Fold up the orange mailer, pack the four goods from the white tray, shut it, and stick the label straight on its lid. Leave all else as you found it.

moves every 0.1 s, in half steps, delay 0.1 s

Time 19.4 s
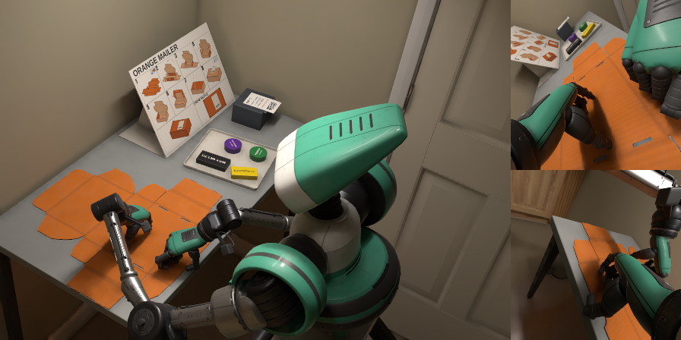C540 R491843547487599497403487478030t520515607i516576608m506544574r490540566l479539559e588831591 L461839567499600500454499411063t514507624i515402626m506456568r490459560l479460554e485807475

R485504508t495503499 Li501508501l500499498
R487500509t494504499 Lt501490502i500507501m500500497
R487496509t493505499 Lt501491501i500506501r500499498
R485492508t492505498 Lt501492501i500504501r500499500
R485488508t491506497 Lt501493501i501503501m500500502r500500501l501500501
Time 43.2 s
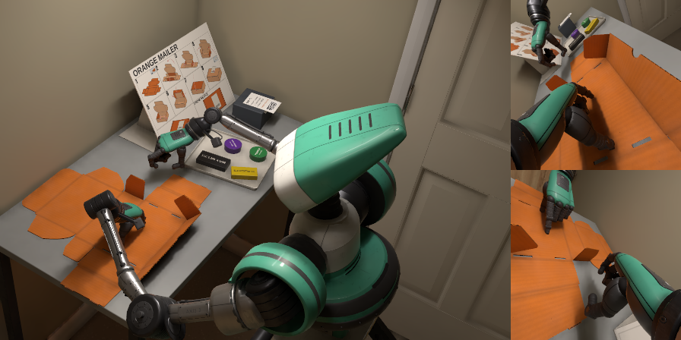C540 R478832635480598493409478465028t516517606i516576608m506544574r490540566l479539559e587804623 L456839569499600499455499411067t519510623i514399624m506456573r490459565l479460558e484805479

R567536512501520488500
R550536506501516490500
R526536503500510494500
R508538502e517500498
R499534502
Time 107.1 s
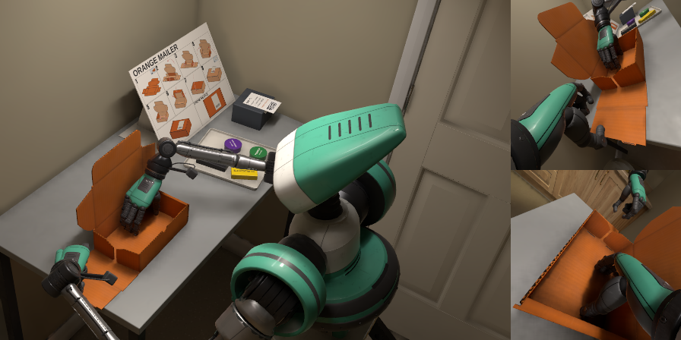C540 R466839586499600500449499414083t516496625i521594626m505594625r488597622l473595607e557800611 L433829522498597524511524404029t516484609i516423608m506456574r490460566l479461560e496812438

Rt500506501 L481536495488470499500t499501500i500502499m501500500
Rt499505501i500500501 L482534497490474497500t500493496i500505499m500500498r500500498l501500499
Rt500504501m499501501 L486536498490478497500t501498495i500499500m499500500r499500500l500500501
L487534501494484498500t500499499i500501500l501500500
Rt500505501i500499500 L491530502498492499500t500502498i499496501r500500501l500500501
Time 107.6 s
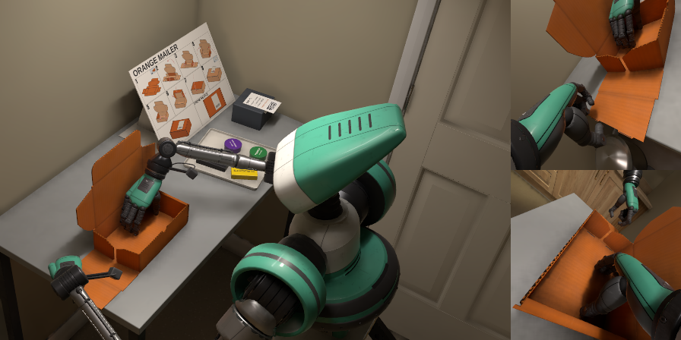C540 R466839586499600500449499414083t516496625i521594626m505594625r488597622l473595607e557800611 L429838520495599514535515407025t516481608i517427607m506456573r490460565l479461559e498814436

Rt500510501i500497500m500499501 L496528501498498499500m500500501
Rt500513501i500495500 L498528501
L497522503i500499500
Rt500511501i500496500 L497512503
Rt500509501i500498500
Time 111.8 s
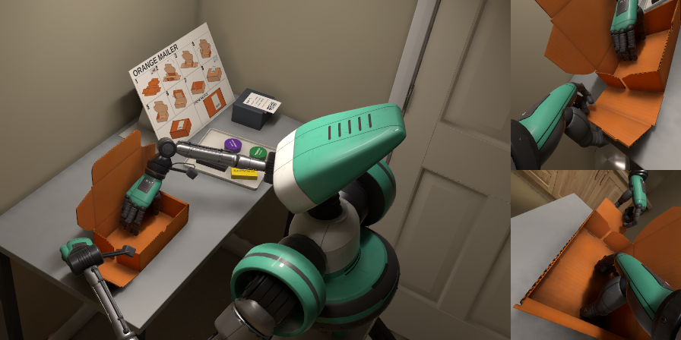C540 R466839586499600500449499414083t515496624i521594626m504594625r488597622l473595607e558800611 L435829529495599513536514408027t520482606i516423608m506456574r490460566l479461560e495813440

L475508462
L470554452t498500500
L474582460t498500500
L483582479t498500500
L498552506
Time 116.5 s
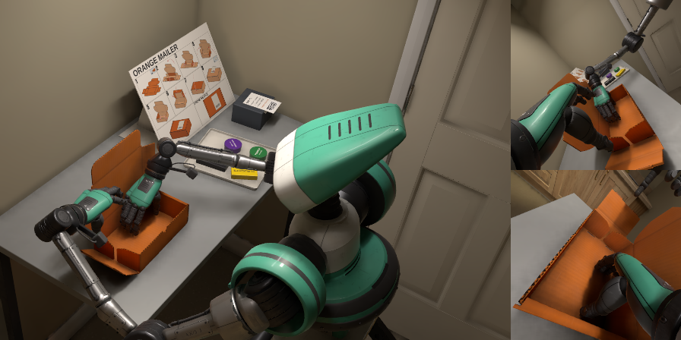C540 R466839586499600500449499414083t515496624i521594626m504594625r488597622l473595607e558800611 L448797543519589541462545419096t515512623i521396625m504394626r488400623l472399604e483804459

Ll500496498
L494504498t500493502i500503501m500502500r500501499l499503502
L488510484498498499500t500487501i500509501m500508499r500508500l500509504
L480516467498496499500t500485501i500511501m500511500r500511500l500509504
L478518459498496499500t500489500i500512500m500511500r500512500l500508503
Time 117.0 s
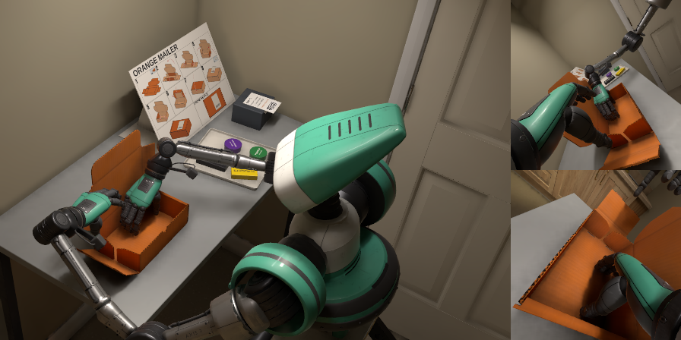C540 R466839586499600500450499414083t516496624i521594626m504594625r488597622l473595607e557800611 L447798539519589541463545419083t515500625i521403626m504401625r488401622l472406607e483805457

L476518458498496501500t500490500i500511500m500512500r500511500l500508502
L476518458498496501500t500495500i500510500m500512500r500511500
L476520458498494499500t500495500i500504500m500505500r500504500
L478520459498494499500i500503500m500504500r500504500
L476520458498496499500t500493500i500502500m500501500
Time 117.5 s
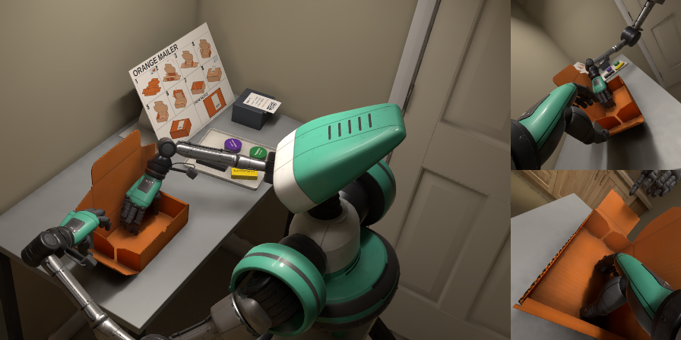C540 R466839586499600500449499414083t515496624i521594626m504594625r488597622l473595607e558800611 L441803527516590541467544416061t515491625i521415626m504414625r488414622l472414609e486805449

L476520460498496501500t500499500m500502500
L478522461498494501500t500495500i500503500m500502500
L481528464498494499500t500502500i499500500m500501500
L482536468498492499500t500502500i500499500
L483542472498490499500
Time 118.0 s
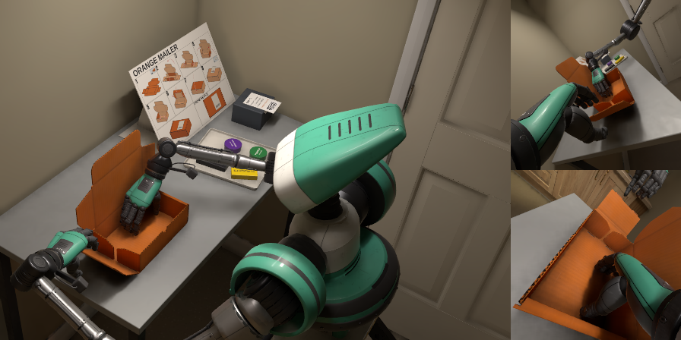C540 R466839586499600500449499414083t515496624i521594626m505594625r488597622l473595607e558800611 L437809516513591540471542414056t515488625i521417626m504416625r488416622l472414609e489806442

L487544480501490498500
L497554497502492499500e524518482
L506558516505492497500
L513544535507498496500
L520522549511504497500
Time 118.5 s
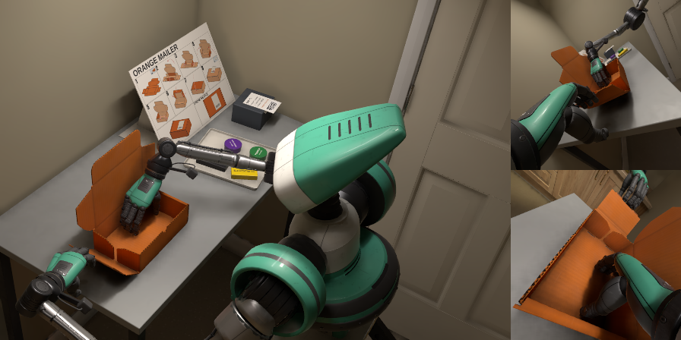C540 R466839586499600500449499414083t515496624i521594626m504594625r488597622l473595607e557800611 L438822516512589545478546414058t515489625i521416626m504416625r488416622l472414609e494812440

L522498556511508497500
L519480557509512496500
L519472557509514496500
L519474557509512496500
L521486560509514496500
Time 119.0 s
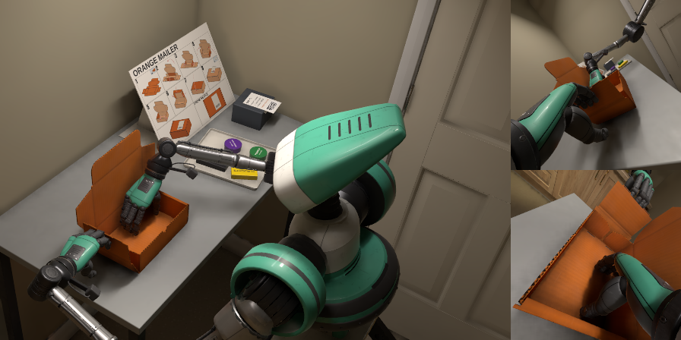C540 R466839586499600500450499414083t516496624i521594626m505594625r488597622l473595607e557800611 L445817532519584551471555422058t515489625i521416626m504417625r488416622l472414609e493814449

L520498562509516496500
L522508562510514494500
L522514562507512496500
L519528553502508499500
L515544544
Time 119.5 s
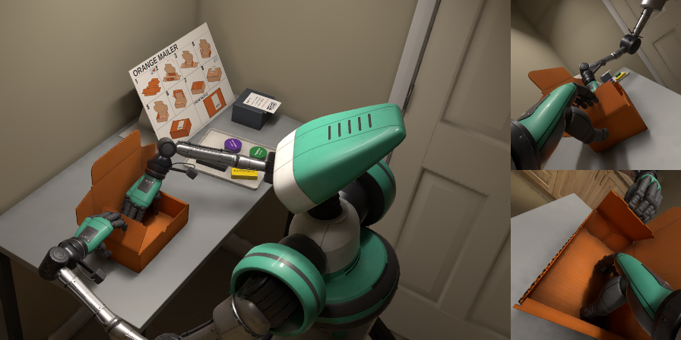C540 R466839586499600500450499414083t516496624i521594626m505594625r488597622l473595607e557800611 L452819547528579554463561430057t515489625i521418626m504417625r488416622l472414609e492816461

L510554530
L504556516501500498500
L498536506
hold
L495506503i500501500
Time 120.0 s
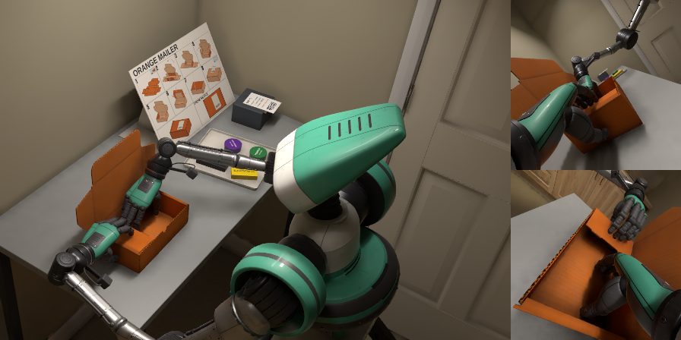C540 R466839586499600500449499414083t515496624i521594626m504594625r488597622l473595607e558800611 L454828551529579554463562430059t515489625i521416626m504416625r488416622l472414609e494818463

hold
L497504503500500500500
Lt500498500i499500500r500503500l500502500
L495506503495498505500t500496500r500505500l500504500
L493510504491498510500t500496500l500504500
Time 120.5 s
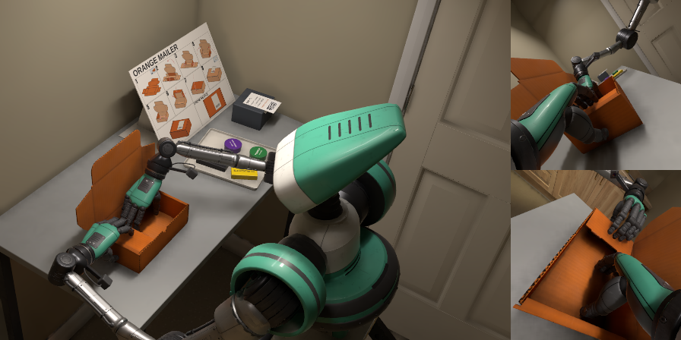C540 R466839586499600500449499414083t515496624i521594626m504594625r488597622l473595607e557800611 L454828551527580554462560430057t515488625i521415625m504416625r488418622l472416609e494818463

L490512506490500512500t500496500r500505500l500504500
L490512506490500512500t500496500i501500500r499500500l500504500
L492512506489498511500t500496500l500504500
L492512506489498511500t500496500l500504500
L493512504488498513500t500496500l500504500
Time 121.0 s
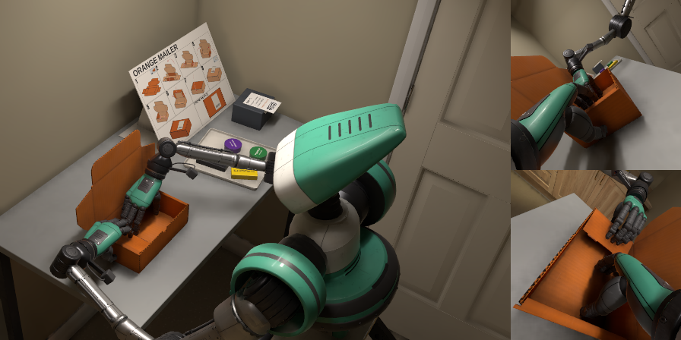C540 R466839586499600500449499414083t515496624i521594626m504594625r488597622l473595607e558800611 L452831552517587546457549424052t515483625i521415625m504416625r487419622l472423609e493817462

L493514502487498515500t500496500l500504500
L494516500487498515500t500496500l500505500
L495514503489498516500t500496500l500505500
L495512503490498512500t500496500i499500500l500505500
L494510500491498510500t499496500l500505500
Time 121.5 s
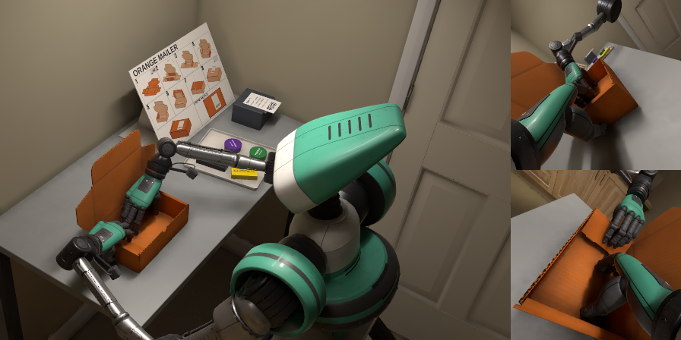C540 R466839586499600500449499414083t515496624i521594626m504594625r488597622l473595607e557800611 L451834551504593537452534419047t516477625i521414625m504416625r487419622l472429609e492816460

L494512500492498508500t500495499i500504500m500502500r501501500l500489500
L494512500492498508500t501482494i500511499m500506499r501503499
L492510500492498508500t503471489i500518498m500509498r501505499
L493508502493498509500t503472489i499518498m500509498r500505499l501498500
L495506505494498507500t502474490i499517498m500509499r500504500
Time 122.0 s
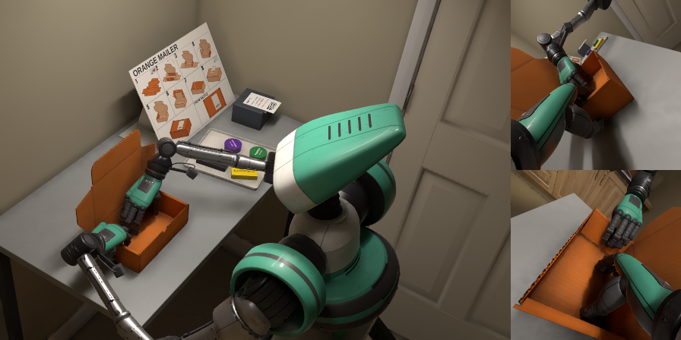C540 R466839586499600500450499414083t516495624i521593626m505594625r488597622l473595607e558800611 L449836550495595530451524416023t516463621i521426625m504424624r488423621l472419610e492815458

L498502508495498505500t502476490i499513497m500508499r500504500
L496502507495498505500t502477490i500514497m500507499
L494506507494498507500t502476490i500515497m500507499r500504500l500499500
L492508508
L492512508t501476489r500503500
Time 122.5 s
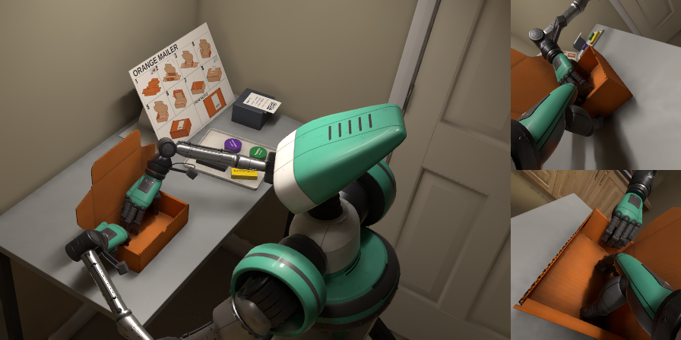C540 R466839586498600500449499414083t515496624i521594626m504594625r488597622l473595607e558800611 L449836549490596526451517415019t517461622i521427625m504427624r488428621l473419610e491815458

L492514508498500499500i499516496m500507498r500504500
hold
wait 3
L492508506t500476489i499515497r500504499
L492504506
L492500508
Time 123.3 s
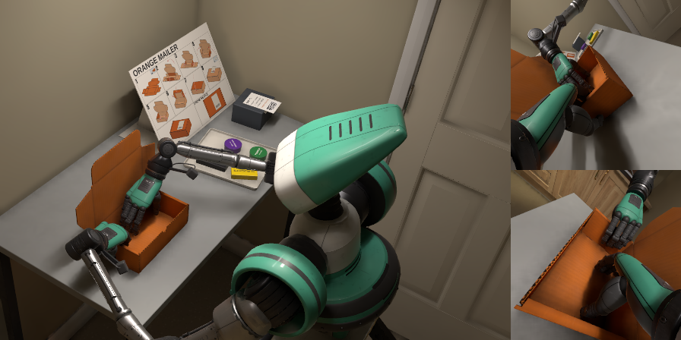C540 R466839586498600500449499414083t515496624i521594626m504594625r488597622l473595607e558800611 L449836549490596525450517415019t517462622i521427625m504428624r488429621l473418610e491814458

L492496508
L492496506t500475488i499516496m501508498
L495496505
hold
hold
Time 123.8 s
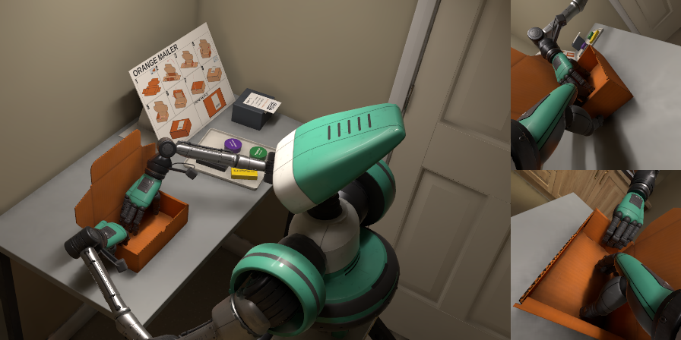C540 R466839586498600500449499414084t516496624i521595626m504594625r488597622l473595607e558800611 L448836550490596524451516415019t516462622i521428625m505429624r488429621l473419610e490814459

hold
hold
hold
hold
hold
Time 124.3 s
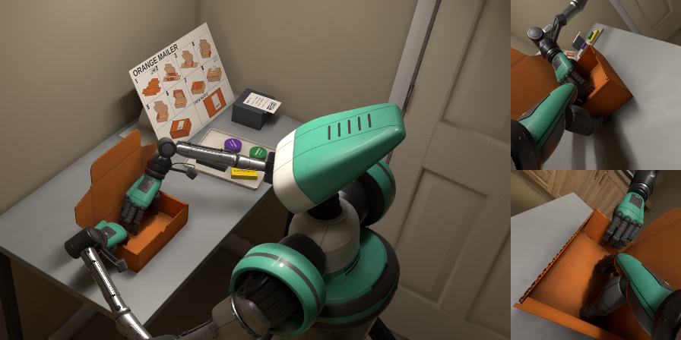C540 R466839586498600500449499414084t516495624i521595626m504594625r488597622l473595607e558800611 L448836550490596524451516415017t516462622i521429625m505429624r488430621l473419610e490814458

hold
Lt500475489i500514497m500507498r500504499
hold
hold
L493496502t499474488m500508498
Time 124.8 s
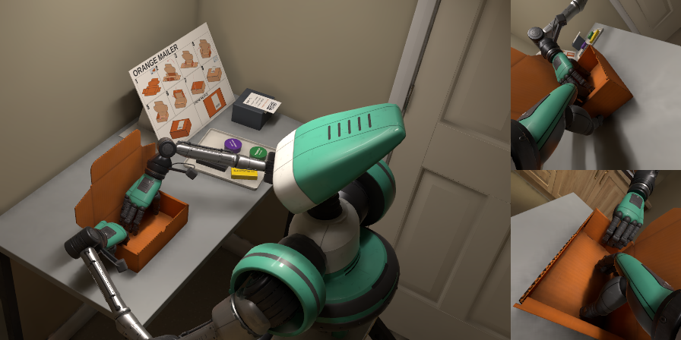C540 R466839586498600500449499414084t516495624i521595626m504594625r488597622l473595607e558800611 L448836550490596524451516415016t516461623i521430625m505430624r488431621l473419610e490814458

L492494498
L491494495
L491494493i499515496m500509497r501505499
L491494495
Lt501481491i499515496m500510497r501506498
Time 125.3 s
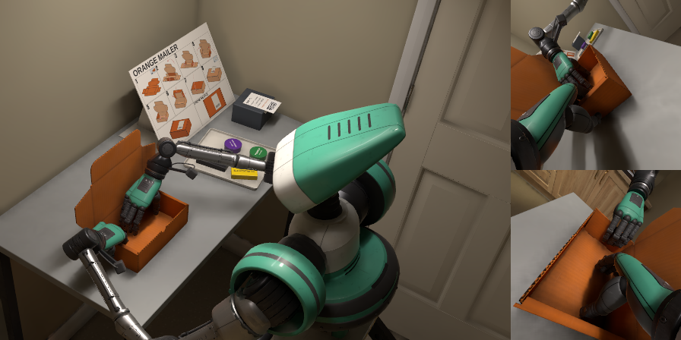C540 R466839586498600500449499414084t516496624i521595626m504594625r488597622l473595607e558800611 L447836548490596524451516415004t514453620i521435624m504434623r488433621l473419610e490814457

Lr500503500
Lm500509497
L495494503i500513496
Lr500504499
Lt502482492
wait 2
L495500503507500506500m500510496r500504499
L495506503512500516500
L495512505515500521500
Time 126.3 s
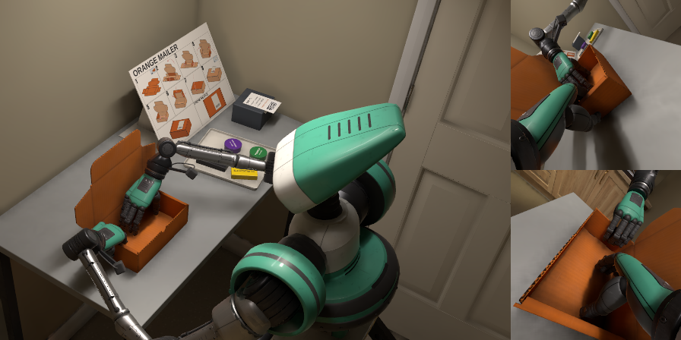C540 R466839586498600500449499414084t516496624i521595626m504594625r488597622l473595607e557800611 L447835548486595527450517415004t515454622i521435624m504435624r488434621l473419610e492815456

L494518507515500521500
L493522509515500521500e521514475
L493526509514500523500
L495528511514500523500t504476486i499513495m501507498
L495530511513500520500
